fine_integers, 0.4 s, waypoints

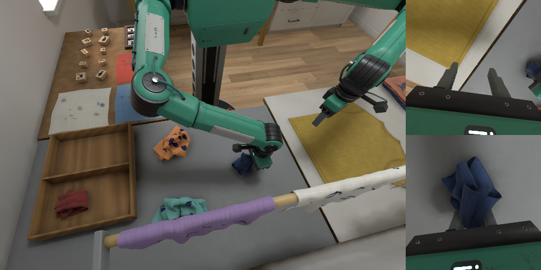R 586 1 14, 0 -1 -100, -100 0 0, 28. L 535 248 182, -1 0 -100, 35 -94 0, 60. Base. Camera 826 -283 719, -50 15 -85, 24 97 3
58576,55,1358,22145,-22192,171,2829,53485,24842,18160,-30913,-5564,123,5962,0,0,0

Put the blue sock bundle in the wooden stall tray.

58547,-19,2126,22151,-22197,165,2663,53497,24848,18151,-30907,-5562,115,5962,3,0,0
